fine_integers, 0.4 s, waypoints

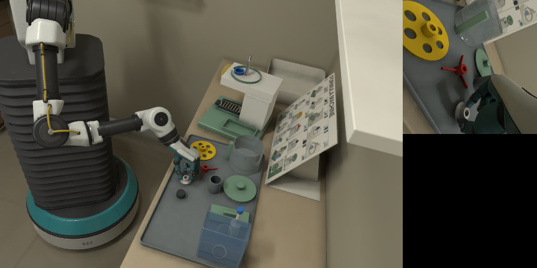R 390 -502 788, -11 -39 -91, 96 -28 1, 10, tips 15 29 124, 15 65 125, 6 44 74, -10 40 66, -22 39 60. Base. Camera 158 -1181 1633, 27 69 -67, 96 -27 11
38983,-50176,78845,22814,17036,-4788,1025,1533,2897,12422,1531,6474,12547,647,4370,7422,-976,4013,6630,-2158,3896,5951,0,0,0

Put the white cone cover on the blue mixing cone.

38977,-50173,78842,22818,17036,-4788,0,1530,3369,12309,1619,5790,12398,657,4401,7356,-977,4014,6534,-2139,3872,5921,-19,0,0
